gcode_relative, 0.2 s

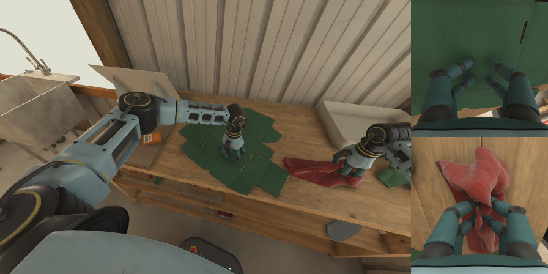R 584 -370 903, 13 -10 -99, -98 -14 -11, 1, tips 19 -2 131, 19 15 131, -19 11 132, -19 -5 132. L 508 53 869, -2 -9 -100, -32 -94 9, 23, tips 19 20 131, 19 -19 131, -19 -18 131, -19 20 131. Base. Head 22 48. Camera 125 29 1397, 62 25 -74, 38 -93 0

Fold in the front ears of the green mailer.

T1 G91 G1 X11.3 Y-22.3 Z-8.4 A-1.5 B-1.2 C-0.4 S0.0
T2 G91 G1 X0.1 Y-0.4 Z0.0 A0.0 B0.0 C0.0 S27.3
T2 M100 (middle) 0.0 -1.7 0.4
